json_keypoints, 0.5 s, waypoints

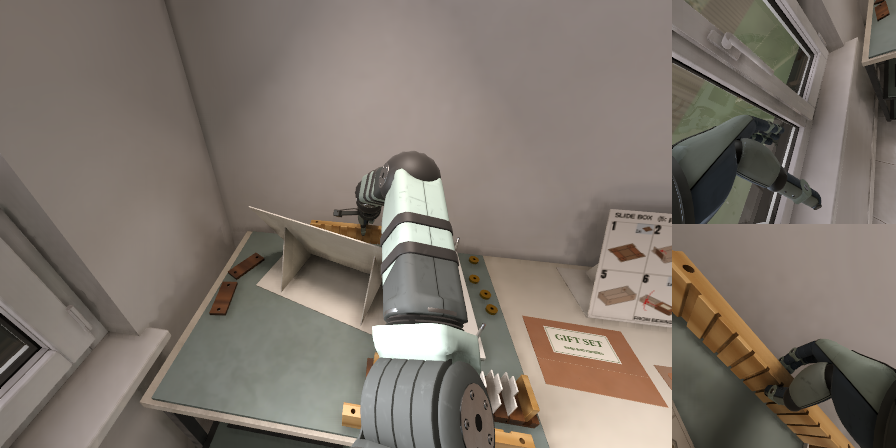R 369 -743 117, 0 0 -100, 35 -94 0, 17, tips 13 25 104, 20 54 106, 6 54 105, -9 35 48. L 390 341 351, -1 0 -100, -97 25 1, 81, tips 13 10 103, 18 -89 104, 3 -89 105, -11 -90 102. Base. Head -61 38. Camera 97 -79 693, 39 -69 -61, -87 -49 0
{"right": {"points": [369.0, -743.2, 237.3, 362.5, -726.2, 117.3, 375.4, -760.4, 117.3], "thumb": [12.8, 24.5, 104.1], "index": [19.9, 53.5, 105.5], "middle": [6.0, 53.7, 105.3], "ring": [-8.6, 35.2, 48.4]}, "left": {"points": [391.5, 340.5, 471.0, 341.7, 353.4, 351.5, 439.3, 328.7, 350.6], "thumb": [12.6, 10.3, 103.3], "index": [17.8, -89.0, 104.3], "middle": [3.4, -89.5, 105.3], "ring": [-10.6, -90.1, 102.1]}, "base": [0.0, 0.0, 0.000], "head": [-1.057, 0.658]}

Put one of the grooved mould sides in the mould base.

{"right": {"points": [337.4, -700.7, 340.9, 330.9, -690.6, 221.0, 342.7, -709.2, 220.8], "thumb": [14.7, 44.2, 97.1], "index": [18.4, 43.0, 102.3], "middle": [5.1, 43.4, 101.0], "ring": [-8.6, 35.8, 47.1]}, "left": {"points": [390.9, 340.8, 471.2, 341.2, 353.5, 351.7, 438.7, 328.8, 350.8]}, "base": [-0.1, 0.0, 0.000]}
